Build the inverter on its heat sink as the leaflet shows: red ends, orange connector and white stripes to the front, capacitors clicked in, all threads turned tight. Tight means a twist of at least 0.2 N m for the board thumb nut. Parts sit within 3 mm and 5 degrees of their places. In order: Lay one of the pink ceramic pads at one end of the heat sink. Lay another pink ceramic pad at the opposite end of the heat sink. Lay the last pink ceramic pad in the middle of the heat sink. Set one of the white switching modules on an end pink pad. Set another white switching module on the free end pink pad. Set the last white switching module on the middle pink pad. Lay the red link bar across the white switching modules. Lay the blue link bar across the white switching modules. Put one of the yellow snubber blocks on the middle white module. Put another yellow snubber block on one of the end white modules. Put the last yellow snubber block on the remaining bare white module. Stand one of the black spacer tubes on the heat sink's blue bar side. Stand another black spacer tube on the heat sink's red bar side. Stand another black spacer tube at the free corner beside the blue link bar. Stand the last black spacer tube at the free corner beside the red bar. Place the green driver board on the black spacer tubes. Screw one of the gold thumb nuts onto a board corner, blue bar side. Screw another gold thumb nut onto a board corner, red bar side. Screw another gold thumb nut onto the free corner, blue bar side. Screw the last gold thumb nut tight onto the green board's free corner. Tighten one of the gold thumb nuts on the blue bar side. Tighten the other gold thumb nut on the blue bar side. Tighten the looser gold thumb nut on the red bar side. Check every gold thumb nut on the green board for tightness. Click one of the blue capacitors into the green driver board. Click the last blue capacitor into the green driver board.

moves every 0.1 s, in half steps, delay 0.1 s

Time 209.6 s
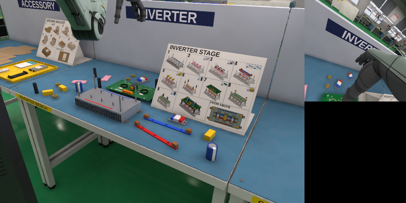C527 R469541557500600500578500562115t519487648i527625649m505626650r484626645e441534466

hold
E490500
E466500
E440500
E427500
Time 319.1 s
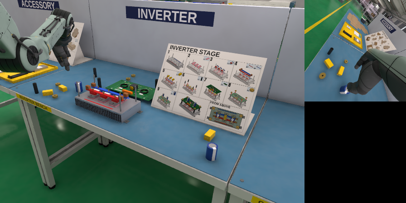C527 R386594525513599509433502574039t520516648i520595650m507552589r487548580e399545415

R471584518508484498500
R488574508506492499500
R498556501
R502530499
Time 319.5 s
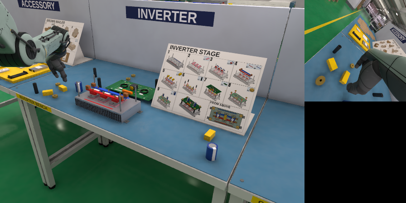C527 R380611529514598515425501566040t520515649i519596650m508552590r487549580e398543418

hold
hold
hold
hold
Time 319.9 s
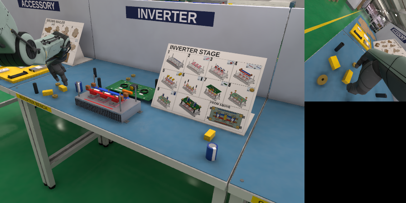C527 R380613528514598516425500566040t520515649i519596650m508552590r487549580e398543418

R501520502t500504500i500497500
R500540500t500506500i500495500
R500542500i500495500
R500530500t500504500i500495500
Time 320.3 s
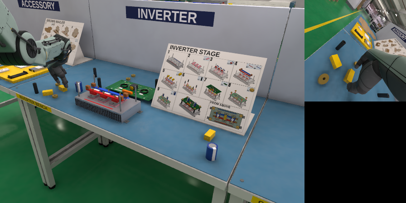C527 R380619528514598516425500566034t520520649i519593650m508552590r487549580e398542420

R500516500t500504500i500495500
Ri500494500
Rt500504500i500494500
Rt500501500i500498500
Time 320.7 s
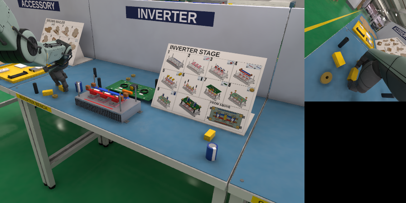C527 R380622529514598516425500566028t520523649i520588650m508552590r487549580e398541420

Rt501507499i501494499m500500498r500500498
Rt501512498i502489498m500499496r500500496
Rt501513497i502487497
Rt500514497i501486497m500500496r500500496
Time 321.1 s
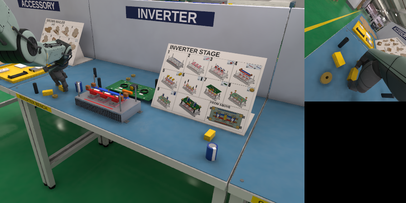C527 R380622529514598516425500566026t520524649i520586650m508552587r487549577e398541420

R499496498m500500496r500500497
R501474497t501514498m500500496r500500497
R504450498m500500496r500501497
R510432493500506500500
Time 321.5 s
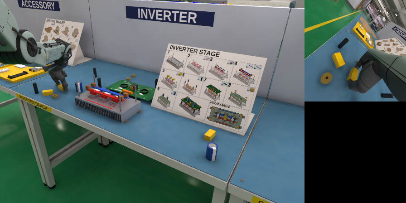C527 R380618529514598516425500566025t519524648i519586650m508552582r487549573e398543418

R518420487498510501500m500500496r500501497
R532420479498518501500
R548430469499528498500m500501497r500501497
R563442456499540498500
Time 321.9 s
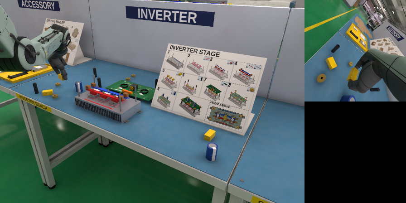C527 R385601525515598514433499574026t519524649i519586650m508552577r487550569e399548410

R582454445498550501500
R596470436498558501500m500501499r500501499
R603486433499562498500
R604496430499562498500
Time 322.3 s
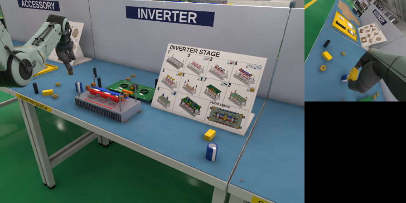C527 R404592512519598508466499594026t519524649i519586650m508553576r486551567e401554395

R604502430499562498500
R604504430497564499500
R604504430497564499500
R603508433498562496500
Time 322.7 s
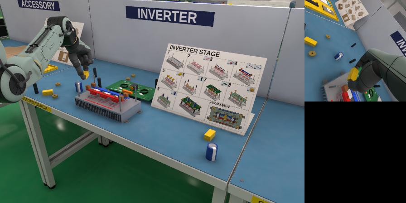C527 R427592496519598498513499599026t519524649i519586650m508554576r486552567e402557384

R597514438498556496500
R580522448497546499500
R554534464497532499500
R528534480498518496500
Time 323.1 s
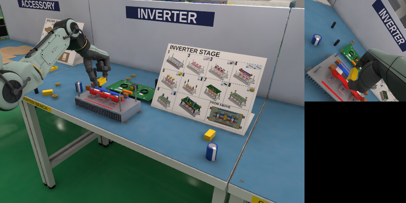C527 R446595483517598490549500587026t519524649i519586650m508554576r486552567e403558379

R512518492498508496500
hold
hold
hold
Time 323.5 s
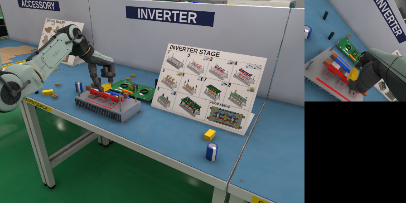C527 R448599481518598489554500584026t519524649i519586650m508554576r486552567e403558379

R501500502501500502500
R503500501503502503500
hold
R500504500
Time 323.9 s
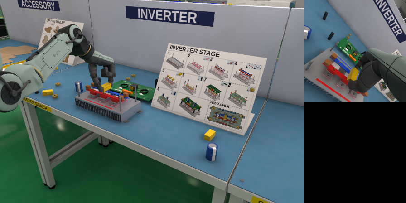C527 R449599482516598490555500584026t519524649i519586650m508554576r486552567e403558378

R500508500
R500510500
R500510500
R500510500
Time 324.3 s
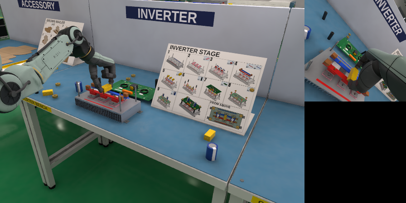C527 R449601482516598490555499584026t519524649i519586650m508554576r486552567e403558378

R500508500
R500508500
R500506500
hold
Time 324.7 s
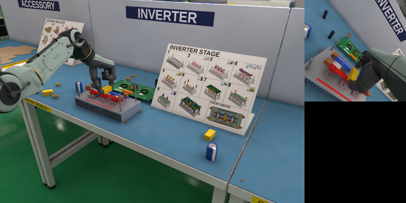C527 R449603482516598490555500584026t519524649i519586650m508554576r486552567e403558378

hold
Rt501511498i502489498
Rt500504499i500496499
Rt500499500i500501500
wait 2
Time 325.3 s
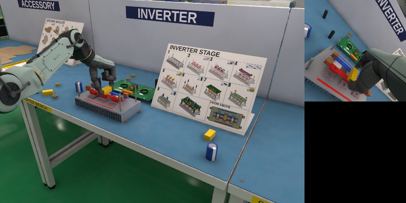C527 R449603482516598490555499584029t519522649i519588650m508554576r486552567e403558378

Rt500499500i500501500
R500498500
R498476501t500495500i500506500m500500501r500499501
R493448503501500502500t500492500i500508500m500499507r500498506
R466434513503508505500t500495500
R437436525503514507500m500500507r500499507
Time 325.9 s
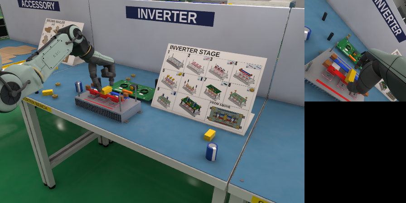C527 R447595482515598491556499583038t519516649i519595650m508553580r487550571e403558380

R411454536507520510500m500500507r500499506
R397472543509524511500m500500506r500499505
R392488543509524511500m500500504r500499503
R392494543510524513500r500500502
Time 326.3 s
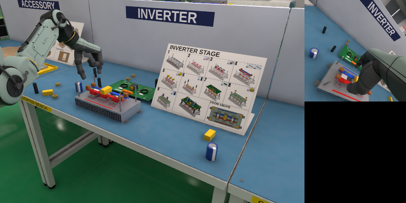C527 R426586491507600495568499573040t519516649i519596650m508553588r487549578e399557388

R391498541510524513500r500500501
R392500543511524510500
R390502544511524510500
R389504542511524510500
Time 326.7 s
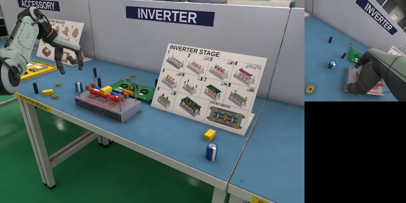C527 R402586500499600503581499559040t519516649i519596650m508553589r487548580e392553397

R395512539513524509500
R400522537512522508500
R408542535512520508500
R419562530511518506500
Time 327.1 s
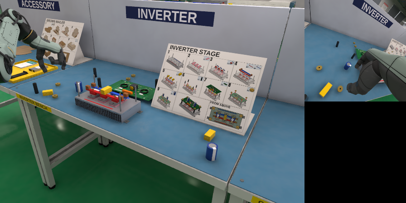C527 R378590510494599513590499543040t519516649i519596650m508553589r487548580e382549406

R440578523509514505500
R461586516506508504500
R481576507503504503500
R496558500
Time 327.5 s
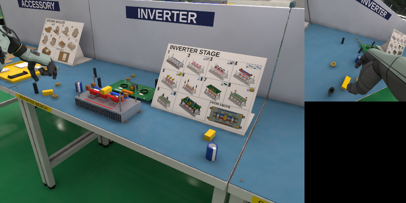C527 R366608514494598519594499535040t519516649i519596650m508553589r487548580e376545411

R502532499
hold
hold
hold
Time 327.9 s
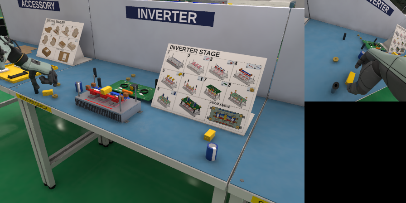C527 R366613515493598519594500534040t519516649i519596650m508553589r487548580e376545411

hold
R500520500t500503500i500497500
R501540502t500505500i500495500
R501540502t500505500i500495500
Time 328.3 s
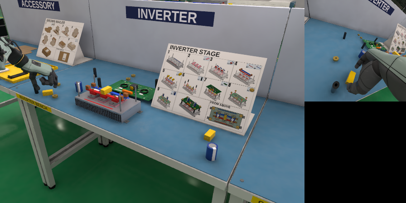C527 R366618515493598519594500534036t519518649i519594650m508553589r487548580e376544412

R500530500t500504500i500495500
R499516498t500504500i500495500
R500504500i500495500
Rt500504500i500495500
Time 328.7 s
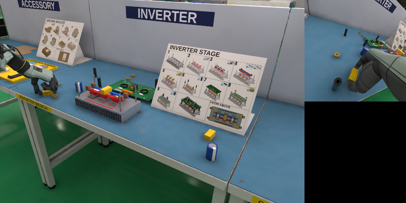C527 R366622515493598519594500534029t519522649i519588650m508553589r487548580e376543413

Rt501500500i500499500
Rt501505499i501495499m500500499r500500499
Rt501510498i502490498m500500496r500500496
Rt500513498i501488498
Ri501488498m500500496r500500496
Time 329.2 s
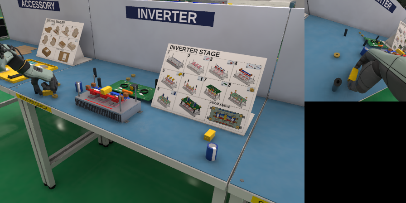C527 R366622515493598519594500534027t520524648i520586650m508553586r487549577e376543413

R500496500t500513498i501487498m500500496r500500497
R500476500m500500496r500500497
R502452499t501513498m500500496r500501497
R507426497500498500500
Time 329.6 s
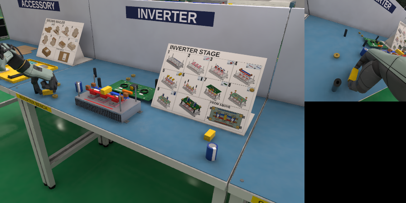C527 R366618515493598520594500534026t519524648i519586650m508553581r487549573e376544411

R516408492500496500500m500500496r500501497
R530406488500492500500
R542416485500488500500m500501497r500501497
R562426481500484500500
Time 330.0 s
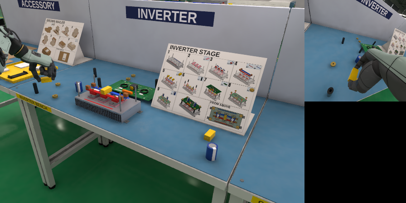C527 R371599513492598519592500539026t519524648i519586650m508553577r487550569e381549405

R581438474500480500500
R595456467500476500500r500501499
R602474464500472500500
R604488463500472500500
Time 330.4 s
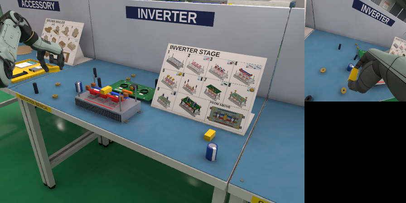C527 R389587507488598518584500554027t519524648i519586650m508554576r487551567e392555393

R602496464499474498500
R599502466499474498500
R595506467500474500500
R593510468500476500500
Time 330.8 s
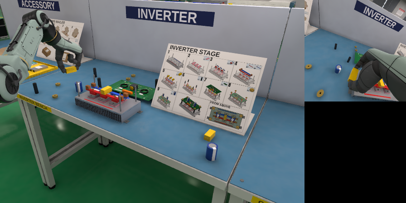C527 R411586499485598514571501570027t519524648i519586650m508554576r487551567e399558383

R589516468502478499500
R582526471502480499500
R570540475499482498500
R548546485499488498500
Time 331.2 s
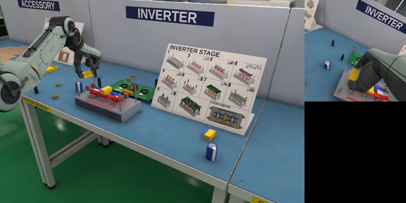C527 R430591492482598512558500581027t519524648i519586650m508554576r487551567e403558378

R524548491500494500500
R511532495
hold
R500500500
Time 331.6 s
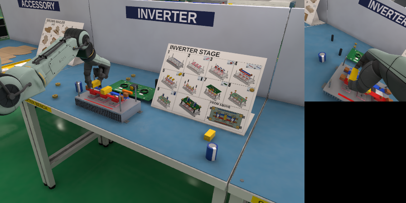C527 R435599490482598511554501584027t519524648i519586650m508554576r487551567e403559376

hold
hold
R498500501501500497500
hold
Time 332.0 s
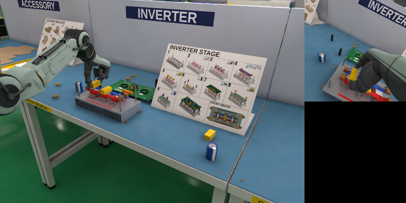C527 R435599490483598512555500584027t519524648i519586650m508554576r487551567e403559376

R498502501499502498500
R501506502
R501508502
R502508499
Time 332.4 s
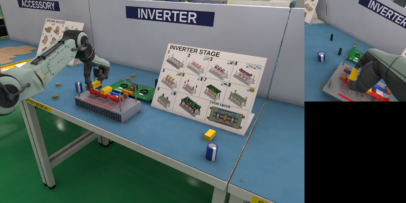C527 R435600490484598511555500583027t519524648i519586650m508554576r487551567e403559376

R500508500
R500508500
R500508500
R500510500
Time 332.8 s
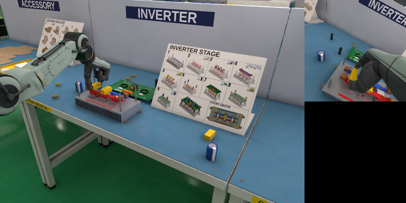C527 R435602490484598511555500583027t519524648i519586650m508554576r487551567e403559376

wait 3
Rt501508499i501492499
Rt500501500i500499500
Rt500499500i500501500
hold
Rt500499500i500501500
Rt500499500
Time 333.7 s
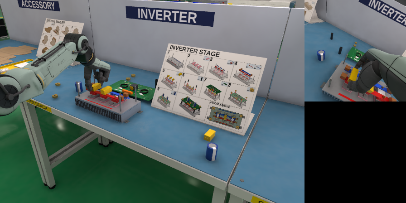C527 R435603490484598511555500583030t519522649i519588650m508554576r487551567e403559376

R500498500i500501500
R502474499t500496500i500504500m500500501r500500501
R506446495t500493500i500508500m500499506r500498506
R533434481498500496500m500500507r500497508
R565436464495500494500t500497500m500500507r500497508
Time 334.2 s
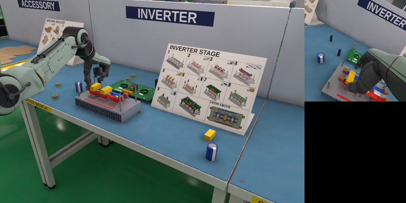C527 R438593488485598511555499583039t519516649i519595650m508553581r487549573e404559376

R588454453495502494500m500500507r500499506
R600474445494502492500m500499506r500500504
R608488442491502491500
R608496442492502493500
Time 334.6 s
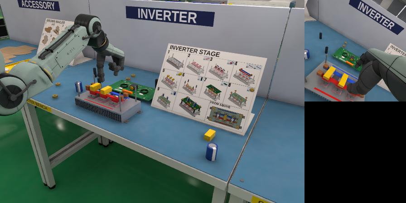C527 R460586477491599507556499583040t519515649i519596650m508552589r487548579e408558377

R607498440493502490500r500500501
R607500440493502490500
R607500440493502490500
R608500442493502490500
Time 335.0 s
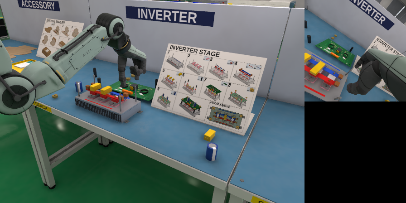C527 R484586463497600503557499582040t519515649i519596650m508552589r487548580e414557377

R606502443491502491500
R606500443493502490500
R605500441493502490500
R605500441493504490500
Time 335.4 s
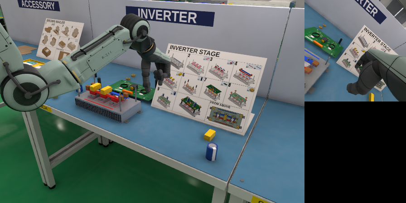C527 R508586450504600498558500581040t519515649i519596650m508552589r487548580e424555379

R606500443493504490500
R606502443493502490500
R606508443491502489500
R604520444491502491500
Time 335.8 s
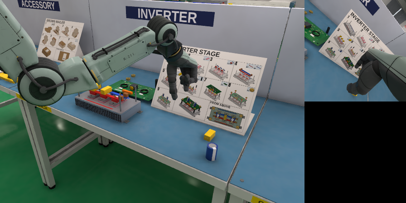C527 R532587437510599492560500580040t519515649i519596650m508552589r487548580e436551379

R595542448493502490500
R586562452496502491500
R561580465497502493500
R539588480
